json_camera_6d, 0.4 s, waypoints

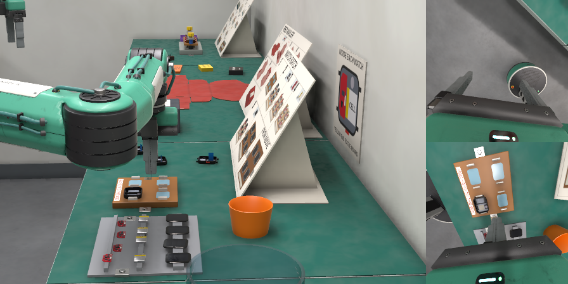R -126 52 1355, 0 96 30, 100 -2 5, 0. L -579 -297 1952, 0 96 29, 47 26 -84, 110. Base. Camera 537, 0 -96 -30
{"right": {"position": [-0.126, 0.052, 1.355], "rotation": [-0.058, -0.294, 0.954, 0.998, -0.020, 0.054], "gripper": 0.000}, "left": {"position": [-0.579, -0.297, 1.952], "rotation": [0.882, -0.134, 0.451, 0.470, 0.261, -0.843], "gripper": 0.110}, "base": [0.000, 0.000, 0.000]}

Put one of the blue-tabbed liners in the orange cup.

{"right": {"position": [0.020, 0.068, 1.279], "rotation": [-0.059, -0.302, 0.951, 0.998, -0.012, 0.058], "gripper": 0.000}, "left": {"position": [-0.578, -0.297, 1.951], "rotation": [0.882, -0.135, 0.451, 0.470, 0.262, -0.843], "gripper": 0.110}, "base": [0.000, 0.000, 0.000]}
